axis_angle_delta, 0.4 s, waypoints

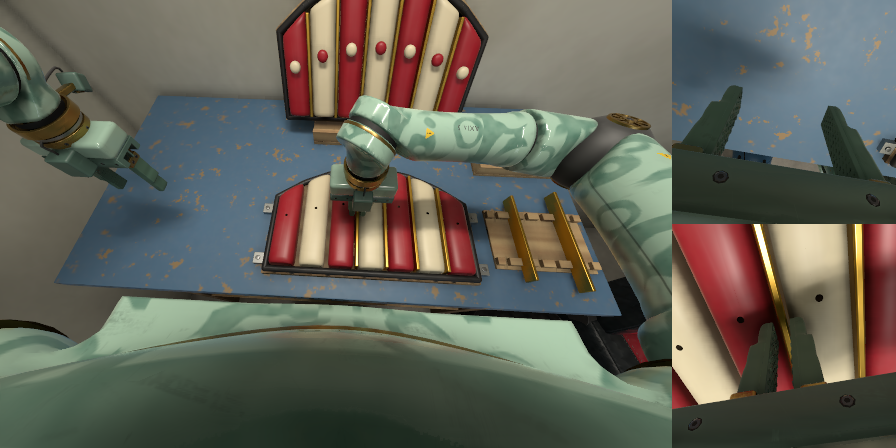R 381 -31 46, 0 0 -100, 0 -100 0, 12. L 375 380 126, 0 0 -100, 0 -100 0, 68. Base. Head 3 66. Camera 156 3 471, 41 2 -91, 5 -100 0

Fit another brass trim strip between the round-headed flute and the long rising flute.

right position: -0.1 -2.8 3.8; gripper: 2.2
left position: 0.0 0.0 0.0
base: 0.0 0.0 0.0
